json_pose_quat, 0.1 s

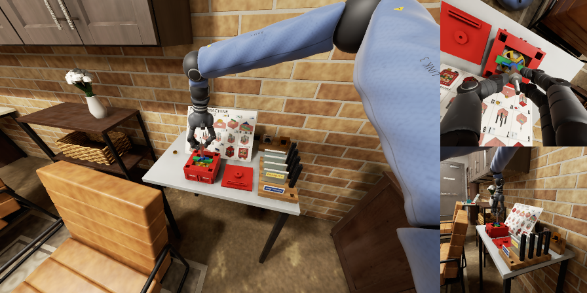R 713 130 157, -2 5 -100, -22 98 5, 13, tips 0 -19 175, 15 22 178, -15 12 176. Base. Head 4 37. Camera 137 -4 587, 80 6 -60, 7 -100 -1
{"arm": {"position": [0.713, 0.130, 0.157], "rotation": [0.005, 0.109, -0.994, -0.026], "gripper": 0.013, "thumb": [0.000, -0.019, 0.175], "index": [0.015, 0.022, 0.178], "middle": [-0.015, 0.012, 0.176]}, "base": [0.000, 0.000, 0.000], "head": [0.071, 0.648]}

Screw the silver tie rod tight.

{"arm": {"position": [0.712, 0.129, 0.157], "rotation": [0.000, -0.096, -0.995, -0.025], "gripper": 0.000, "thumb": [0.000, -0.003, 0.169], "index": [0.015, 0.006, 0.173], "middle": [-0.015, 0.007, 0.173]}}
